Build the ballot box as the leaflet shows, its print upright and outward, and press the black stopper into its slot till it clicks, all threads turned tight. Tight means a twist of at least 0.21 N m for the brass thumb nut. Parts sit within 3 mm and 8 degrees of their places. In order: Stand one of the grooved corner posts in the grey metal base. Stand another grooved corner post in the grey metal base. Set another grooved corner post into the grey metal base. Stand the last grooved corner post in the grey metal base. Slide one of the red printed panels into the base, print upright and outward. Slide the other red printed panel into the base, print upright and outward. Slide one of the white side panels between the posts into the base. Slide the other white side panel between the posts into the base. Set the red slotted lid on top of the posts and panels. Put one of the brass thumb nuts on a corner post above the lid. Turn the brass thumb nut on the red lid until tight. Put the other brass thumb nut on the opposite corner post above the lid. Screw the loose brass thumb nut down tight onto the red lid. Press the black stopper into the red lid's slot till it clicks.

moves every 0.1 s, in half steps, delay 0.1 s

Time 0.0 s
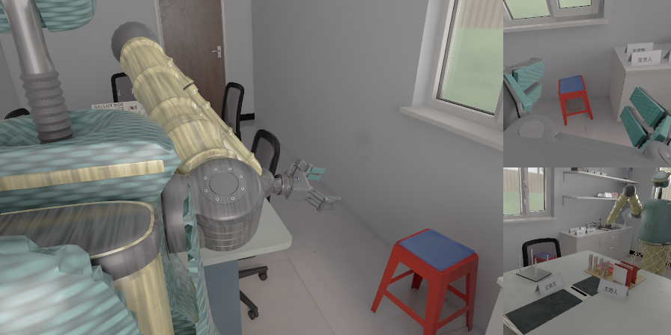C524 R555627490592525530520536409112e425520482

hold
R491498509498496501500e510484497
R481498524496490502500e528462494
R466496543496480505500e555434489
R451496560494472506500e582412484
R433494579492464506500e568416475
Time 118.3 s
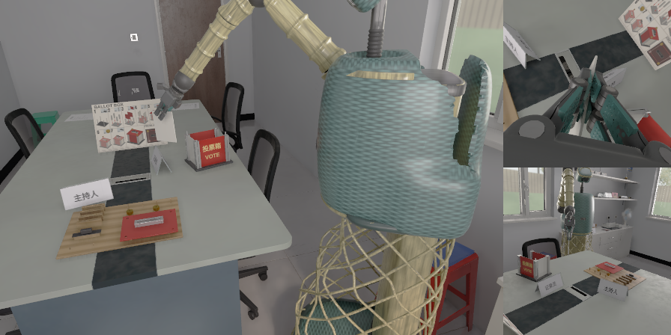C524 R394609656439573531547501588002e511484607

R580500591501524497500
R579498589500524500500e543486556
R582500590500524500500e543488556
R584500594499524498500e534490539
R581500593499524498500e526492523
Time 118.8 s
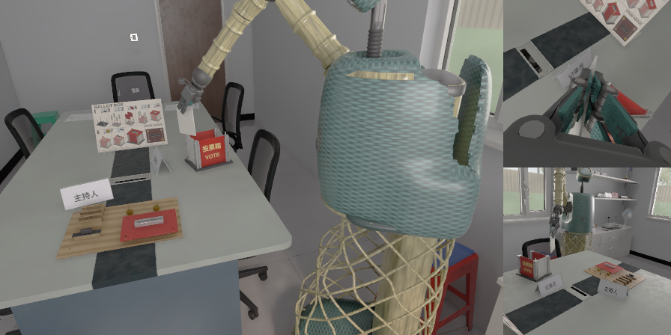C524 R414609678446573542563501578002e520481619

R578500587501524497500e521494518
R579498589501526497500e517496516
R580498591499526498500e516496514
R580500591500524500500e512498514
R576502584500522500500e511502517
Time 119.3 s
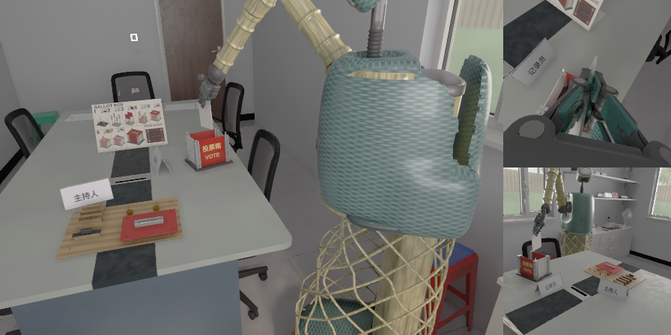C524 R438609705459574553580501560002e528479626

R560510566499518498500e507508521
R542520545501514497500e504514525
R522526524502508499500e501516527
R506526508e500514525
R499516498e500508516
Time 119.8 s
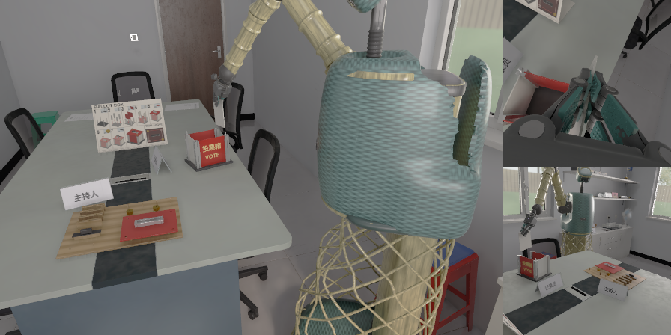C524 R450613719467575557587501549002e530481632

Re501504506
hold
hold
hold
hold
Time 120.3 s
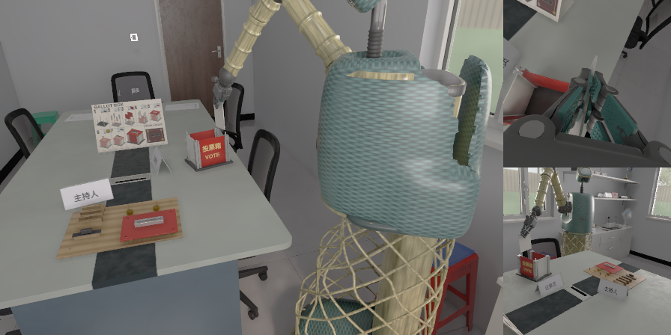C524 R450616719467575558587501549002e530482634

R499506498
R499514498500498500500
R499518498
R500516500
R500512500
R500510500
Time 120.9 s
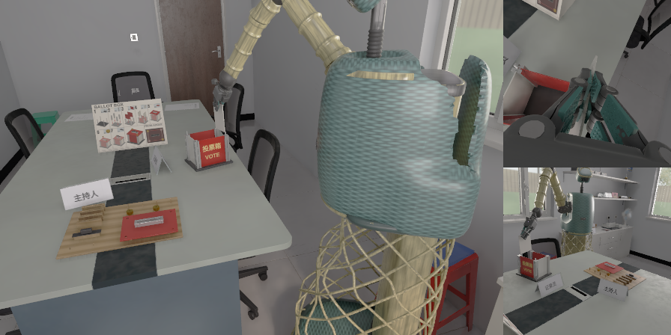C524 R450620719466575557587501550002e531485638

R500510500
R498510501
R498510501
R499508498
R499504498
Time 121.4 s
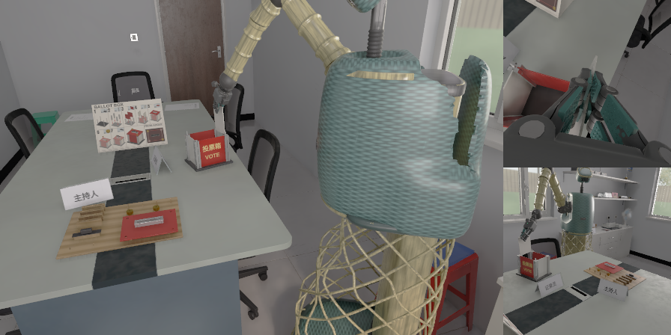C524 R449622719466575557587501550002e531487640

hold
hold
hold
R505510493504500503500
R509524486510500506500
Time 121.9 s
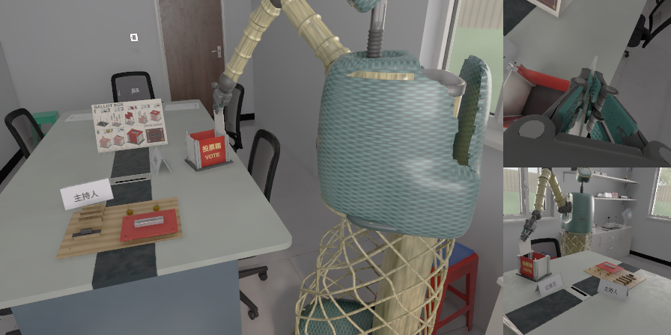C524 R449623719466575557587501550002e530487641

R508538489508500507500
R504548495
R500558496501500502500
R498560496
R501562497
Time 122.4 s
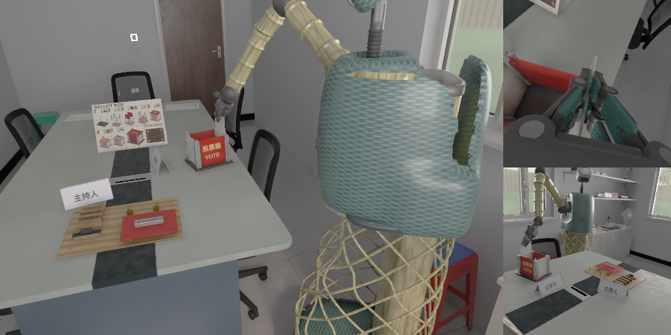C524 R450638717464570561587501550002e535498656

R502564499e490550537
R500564500e492552536
R499558498e489550531
R501548497e490540524
R501536497e492532518
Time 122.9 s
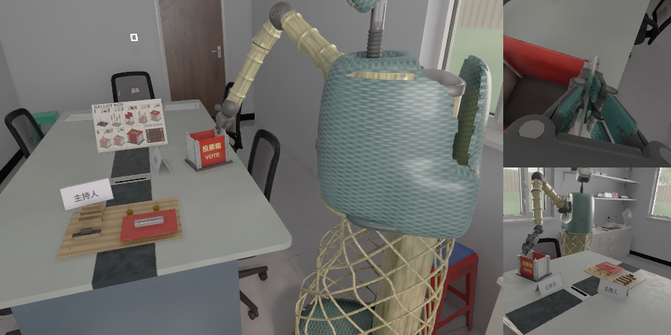C524 R451653717464570561587501549002e533509664

R502528499e496524514
R501520497e496518509
Re497510504
R501500497
hold
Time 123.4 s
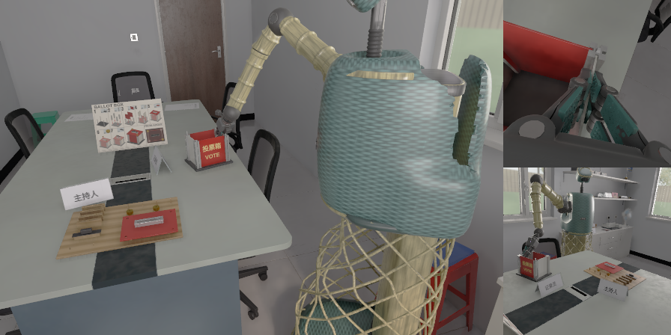C524 R451659717464570561587501550002e531515667

hold
R500500500502500499514
hold
hold
hold
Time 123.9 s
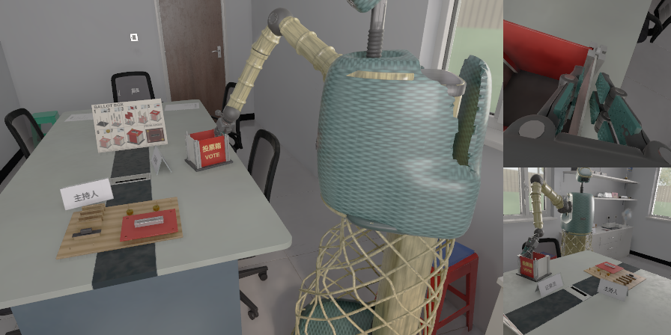C524 R451659717464570562587500550020e531515666

hold
hold
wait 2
R505478488
R511456478
R509426475500498500500
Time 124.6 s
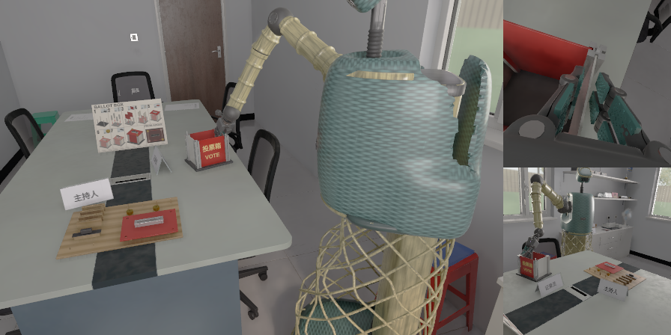C524 R451656716464570562587500550020e532511665

R506412472500496500500e530428466
R502428440499490498500e531436470
R498458403499482498500e526454477
R496486382499476498500
R491502373499474498503
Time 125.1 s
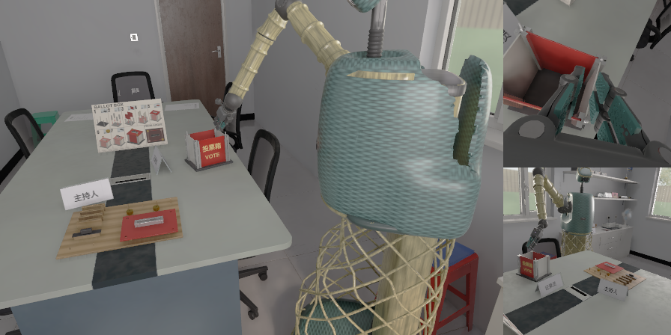C524 R452640703460571558583501556020e539498659

R487508369500472500503
R484510368498472501503
R481512370497472499500
R476512370497472499503
R472510370499472498500e466508484
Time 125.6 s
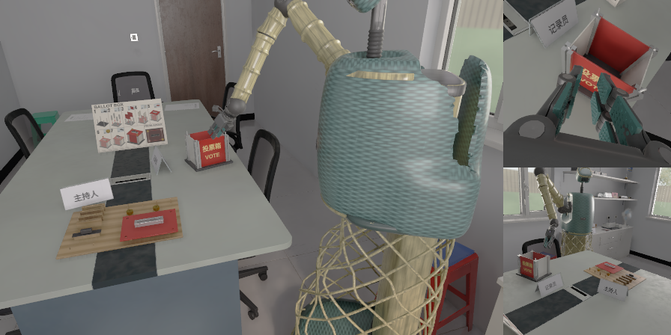C524 R448642668447571546566500575024e536496655

R470510371499472498500e462510479
R466510373498470501500e456510473
R465510374498470501506e453510466
R462510373499472498500e448512462
R458510375499472498503e449512459
